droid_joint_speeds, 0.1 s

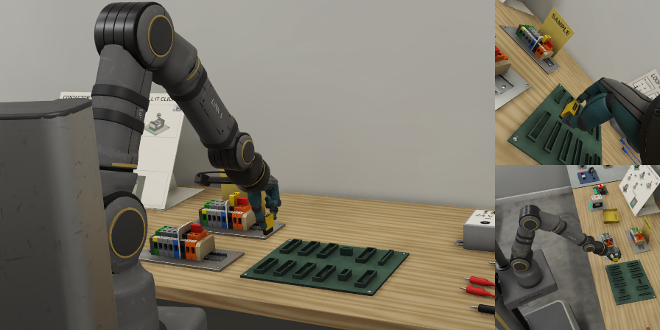R joints 21 17 5 122 0 -7 -2, 521 -121 102, 18 -5 -98, 95 -25 19, 14, tips 15 20 104, 12 57 105, 5 37 55. Torso joints 500. Base. Camera -842 -444 555, 94 25 -24, 24 -97 -7

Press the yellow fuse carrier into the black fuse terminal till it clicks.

[-2.06, 0.13, -1.66, -0.18, 1.01, 0.27, -0.29, 1.00, 0.000, 0.000, 0.000, 0.000, 0.000, 0.000, 0.000, 0.005, -0.015, 0.000, 0.000, 0.000, 0.00]
